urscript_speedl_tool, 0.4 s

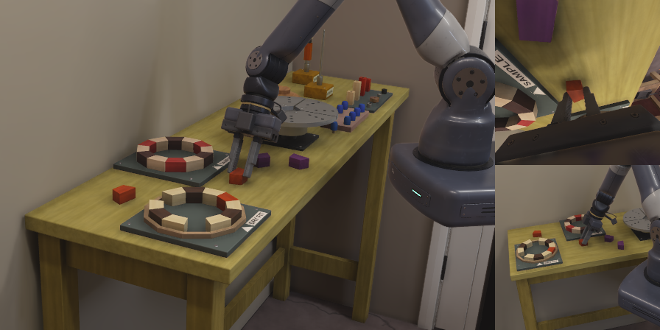R 12 526 1366, -20 89 -42, 91 1 -42, 25. Base. Camera 552, 2 35 94, 100 -5 0

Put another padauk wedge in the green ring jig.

speedl(in_tool([-0.113, -0.023, -0.043, 0.00, 0.00, -0.01]), a=5)
rq_move(209)
set_base([0.000, 0.000, 0.000])
